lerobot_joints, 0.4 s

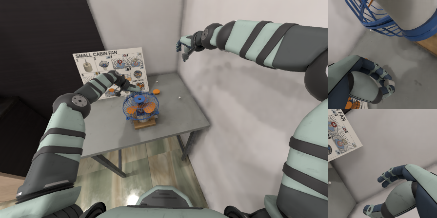R joints 147 6 22 75 2 -13 -26, 686 -73 320, 46 9 -89, 78 44 45, 48, tips 13 8 105, 20 69 105, 5 69 105, -9 34 55. L joints 104 18 34 40 3 -60 -85, 665 188 39, 1 1 -100, -32 95 0, 5, tips 14 -29 104, 20 -48 105, 6 -45 105, -8 -34 49. Torso joints 612. Base. Camera 135 2 542, 66 1 -75, 2 -100 0
{"right_j1.pos": 147.5, "right_j2.pos": 6.0, "right_j3.pos": 21.8, "right_j4.pos": 74.7, "right_j5.pos": 1.6, "right_j6.pos": -12.5, "right_j7.pos": -25.9, "right_grip.pos": 60, "right_thumb_x.pos": 12.7, "right_thumb_y.pos": 8.4, "right_thumb_z.pos": 104.6, "right_index_x.pos": 20.4, "right_index_y.pos": 69.2, "right_index_z.pos": 105.0, "right_middle_x.pos": 5.2, "right_middle_y.pos": 69.4, "right_middle_z.pos": 105.3, "right_ring_x.pos": -8.8, "right_ring_y.pos": 33.8, "right_ring_z.pos": 55.3, "left_j1.pos": 104.0, "left_j2.pos": 18.4, "left_j3.pos": 34.4, "left_j4.pos": 39.5, "left_j5.pos": 3.0, "left_j6.pos": -60.4, "left_j7.pos": -85.2, "left_grip.pos": 6, "left_thumb_x.pos": 13.6, "left_thumb_y.pos": -28.8, "left_thumb_z.pos": 103.7, "left_index_x.pos": 19.8, "left_index_y.pos": -48.3, "left_index_z.pos": 105.1, "left_middle_x.pos": 5.7, "left_middle_y.pos": -44.8, "left_middle_z.pos": 105.0, "left_ring_x.pos": -8.1, "left_ring_y.pos": -33.5, "left_ring_z.pos": 48.9, "t1.pos": 611.6, "forward.pos": 0.0, "left.pos": 0.0, "turn_left.pos": 0.0}

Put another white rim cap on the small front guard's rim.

{"right_j1.pos": 147.5, "right_j2.pos": 6.0, "right_j3.pos": 21.8, "right_j4.pos": 74.4, "right_j5.pos": 1.6, "right_j6.pos": -12.8, "right_j7.pos": -25.8, "right_grip.pos": 60, "right_thumb_x.pos": 12.8, "right_thumb_y.pos": 7.7, "right_thumb_z.pos": 104.5, "right_index_x.pos": 20.4, "right_index_y.pos": 69.4, "right_index_z.pos": 105.0, "right_middle_x.pos": 5.2, "right_middle_y.pos": 69.5, "right_middle_z.pos": 105.3, "right_ring_x.pos": -8.8, "right_ring_y.pos": 33.8, "right_ring_z.pos": 55.4, "left_j1.pos": 125.1, "left_j2.pos": 28.8, "left_j3.pos": 37.3, "left_j4.pos": 70.8, "left_j5.pos": 10.4, "left_j6.pos": -38.8, "left_j7.pos": -84.6, "left_grip.pos": 0, "left_thumb_x.pos": 14.3, "left_thumb_y.pos": -40.4, "left_thumb_z.pos": 99.7, "left_index_x.pos": 19.0, "left_index_y.pos": -41.2, "left_index_z.pos": 102.9, "left_middle_x.pos": 4.7, "left_middle_y.pos": -39.1, "left_middle_z.pos": 102.2, "left_ring_x.pos": -8.1, "left_ring_y.pos": -35.0, "left_ring_z.pos": 47.4, "t1.pos": 610.0, "forward.pos": 0.0, "left.pos": 0.0, "turn_left.pos": 0.0}
